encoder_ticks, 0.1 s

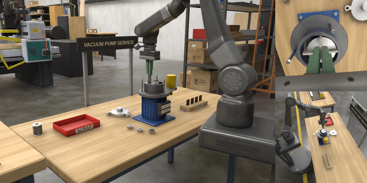R joints 10 33 83 0 63 -85, 537 -149 272, 0 1 -100, 97 -26 0, 4. Torso joints 474. Base. Camera -97 1036 514, 50 -83 -25, -86 -51 0
2162,2426,2994,2052,2770,1081,4,474,0,0,2048

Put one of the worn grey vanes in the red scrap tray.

2147,2403,2967,2052,2810,1095,0,474,0,0,2048
